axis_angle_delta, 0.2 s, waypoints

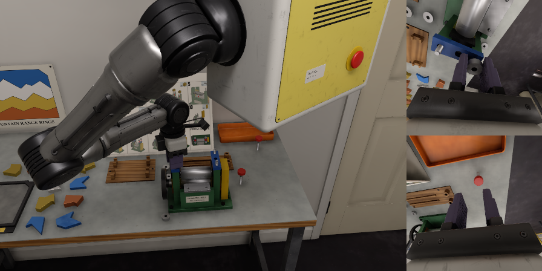R 369 -300 189, 0 0 -100, -52 -86 0, 30. L 272 125 185, 0 0 -100, -96 28 0, 23. Base. Camera -422 521 830, 66 -48 -57, -59 -81 -1

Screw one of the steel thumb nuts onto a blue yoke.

left position: 0.0 0.0 -0.4; rotation: -0.68 -0.62 -0.38 0.1; gripper: 0.0
base: 0.0 0.0 0.0
